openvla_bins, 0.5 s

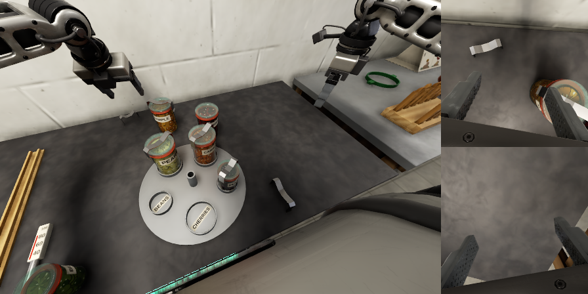R 316 -161 463, 0 62 78, 58 -64 50, 93. L -293 -169 467, -7 26 96, 98 -15 12, 78. Base. Head -20 52. Camera 424, 0 -62 -78

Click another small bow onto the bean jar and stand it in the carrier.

128 128 128 128 128 128 216 89 136 178 127 82 70 181 128 128 128 128 128
